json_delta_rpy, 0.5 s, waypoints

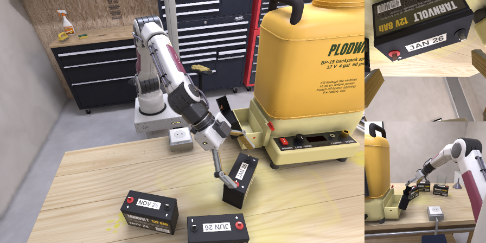R 677 285 132, 39 56 -73, -75 65 10, 144. Camera 1050 74 635, -78 7 -62, 15 99 -7

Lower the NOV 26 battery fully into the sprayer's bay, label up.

{"arm": {"position": {"x": 8.4, "y": -49.2, "z": 14.1}, "rotation": {"roll": 12.4, "pitch": -6.8, "yaw": -13.3}}}
